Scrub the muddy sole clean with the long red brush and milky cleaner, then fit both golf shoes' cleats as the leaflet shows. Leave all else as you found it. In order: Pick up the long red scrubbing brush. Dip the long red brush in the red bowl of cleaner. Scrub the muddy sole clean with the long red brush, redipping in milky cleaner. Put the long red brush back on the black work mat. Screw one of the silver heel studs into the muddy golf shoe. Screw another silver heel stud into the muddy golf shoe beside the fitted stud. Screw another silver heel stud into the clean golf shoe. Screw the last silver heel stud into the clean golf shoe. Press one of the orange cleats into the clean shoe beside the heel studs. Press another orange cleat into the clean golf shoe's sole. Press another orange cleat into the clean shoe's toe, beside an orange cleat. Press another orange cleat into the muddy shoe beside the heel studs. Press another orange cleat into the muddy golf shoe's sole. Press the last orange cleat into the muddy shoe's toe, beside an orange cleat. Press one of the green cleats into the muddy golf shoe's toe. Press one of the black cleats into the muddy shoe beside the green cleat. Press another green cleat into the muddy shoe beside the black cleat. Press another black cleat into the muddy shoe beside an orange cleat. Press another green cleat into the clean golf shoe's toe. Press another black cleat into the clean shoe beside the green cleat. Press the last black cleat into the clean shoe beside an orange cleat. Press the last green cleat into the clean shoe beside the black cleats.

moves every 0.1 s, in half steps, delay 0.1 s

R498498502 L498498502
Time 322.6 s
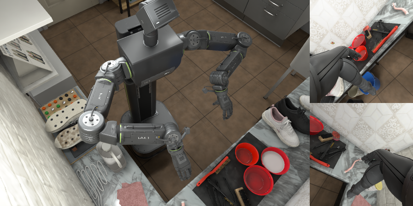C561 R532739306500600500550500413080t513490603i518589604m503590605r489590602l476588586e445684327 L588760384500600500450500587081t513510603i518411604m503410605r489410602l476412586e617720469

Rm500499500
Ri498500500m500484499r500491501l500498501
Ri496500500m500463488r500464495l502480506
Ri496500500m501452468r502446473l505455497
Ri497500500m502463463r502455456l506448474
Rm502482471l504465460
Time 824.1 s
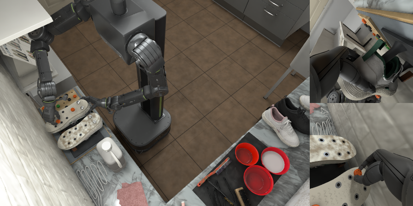C561 R372769371505600505475506403008t513525605i513553605m506538552r491535547l482535543e357701461 L395787401422493437563500422066t513508604i518431606m504427606r490426603l477430592e508751416

R506526506
R504518502
hold
hold
hold
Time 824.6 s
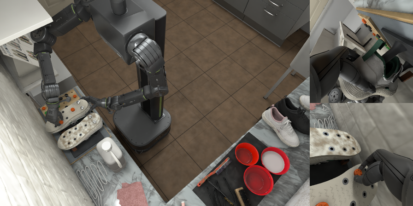C561 R373774372505600505475506403008t513524605i513553605m506538552r491535547l482535543e358703461 L395787401422493437563500422066t514508604i518431606m504427606r490426603l477430592e508751416

R500500502t502509498i501492498
R500498502t500503499i500497499 Lt498467502r499504500l501504501
Rt500499500i500501500
Rt499499500i500501500
Rt499498500i500502500 Ll501502500
R502496500t500498500i500502500
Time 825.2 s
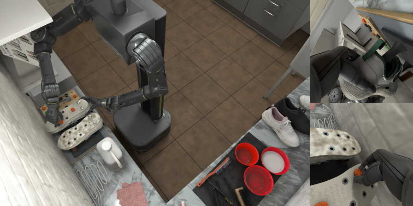C561 R373774372505600505475506403011t513522605i513555605m506538552r491535547l482535543e358703461 L395787401422493437563500422066t514508604i518431606m504427606r489426603l478430592e508751416

R502482500t500494500i500505500m500499502r500500501l500500501
R502468502t500496500m500499505r500498503
R505468520m500499507r500499505l500499503
R509478538m500499506r500499503l501498505 Lt497467502m501514498r501505500l500503501
R509494538i500501500m499500505r500500502
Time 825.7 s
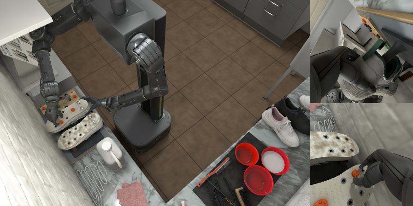C561 R373769374505600505475506403017t513518605i513560605m506537559r492534551l482534545e356701464 L395787401422493437563500422066t514507604i518431606m504427606r490426603l478430592e508751416

R507508524r500500502l500500503
R504518510m500500502l500500501
R504522502r500500502l500500501e504504494
R504524502m500500501r500500502l500500501 Ll500502500
R502528504
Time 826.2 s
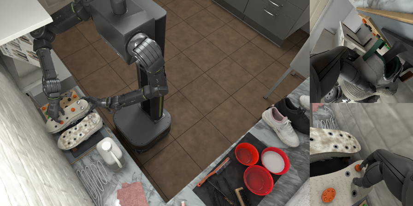C561 R374771377505600504475505403018t513518605i513560605m506536562r492534554l482533549e356702466 L395787401422493437563501422066t515508604i518431606m504428606r490426603l478430592e508751416

R500528506r500500502l501500501
hold
Ri499501502
hold
Lt493467502i500520496l502502500
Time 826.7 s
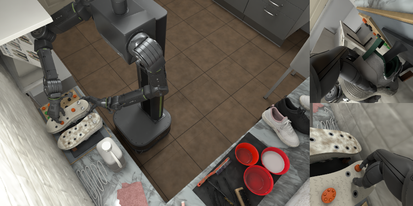C561 R375772376505600502476503403018t513518605i513560605m505537562r492534555l482533550e356703466 L395786401423493437563501422065t516507604i517431606m504428606r490427603l477431592e507751416

Ri499502501
R496512508
R494488508
R481472517506508500500
R463464531504522502500 Lt493467501l500502500
R450464546502534502500
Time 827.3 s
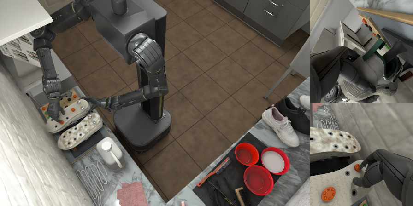C561 R372770378505600504473505404019t513518605i512562606m505537562r492534555l482533550e355701469 L394787401422493437563501422066t513508604i518431606m504428606r490426603l479430592e508751416

R440472558500544504500i500499500
R436480564500546504500e486490559
R432486567500548504500e488488556
R432488567500546504500 Li499518497l499504501
R432488565500548504500
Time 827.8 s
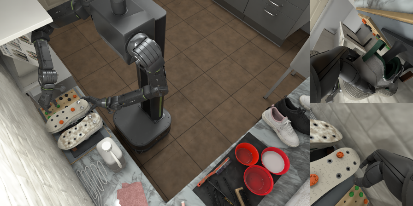C561 R359765390504600502445504417018t513518605i512561606m505537562r492534555l482533550e352699481 L394787401422493438563500422065t512508604i518432606m504428606r490426603l478430591e508751416

R434494565500546504500
R438504560500546504500
R438528560500544504500
R438558562500538504500 Lt497467502l500503500
R440586562500532504500e513532526
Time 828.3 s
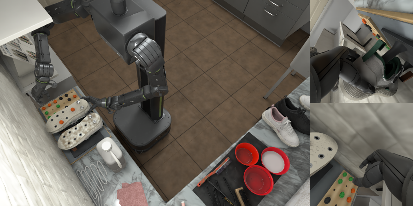C561 R345766404502600501420502440018t513518605i512561606m505537562r492534555l482533550e352701490 L394787401422493437563500422065t512508604i518432606m504428606r490426603l477430592e508751416

R442604560498530504500e515536517
R450614554498526504500
R456620550500522502500
R466612543500516502500
R477598535500510502500 Lt498467502m499514497l500504501
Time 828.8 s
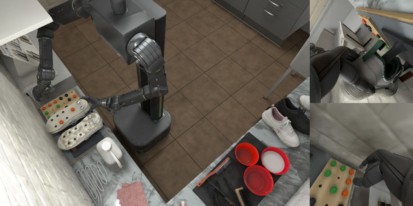C561 R333789415501600500410501457018t513518605i512561606m505537562r492534555l482533550e356709492 L394787401422493437563500422066t512508604i518432606m504428606r490426603l478430591e508751416

R489570524
R498540512
hold
hold
R502498500 Lt499467502l500502500
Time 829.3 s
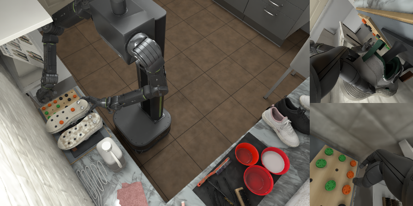C561 R331800419500600500409500459018t513518605i512561606m505537562r492534555l482533550e359714491 L394787401422493437563500422066t513508604i517432606m503428606r490426603l478430592e508751416

hold
hold
hold
R502516496
R502532492e509516476 Ll500503501
R502542490e513520469
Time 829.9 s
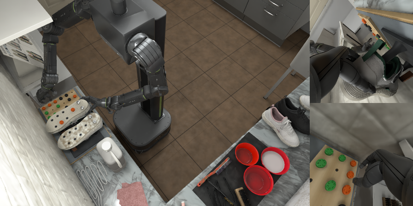C561 R330802419500600500409500459018t513518605i512561606m505537562r492534555l482533550e359715490 L394787401422493437563500422066t513508604i517432606m503428606r490426603l478430592e508751416

R502540494e513518473
R502530498
R502520500 Lr500504500l500501500
R502510500
hold
